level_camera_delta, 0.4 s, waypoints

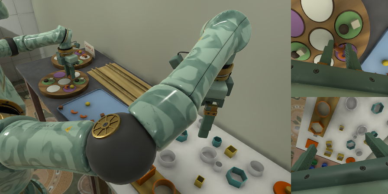R 158 339 391, 0 100 0, 13 0 99, 110. L -359 560 926, 1 100 0, 82 -1 -58, 26. Base. Camera 634, 3 59 81, 100 -5 0

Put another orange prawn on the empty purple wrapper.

R500500500500500500500 L419506561500564501499 B500500500
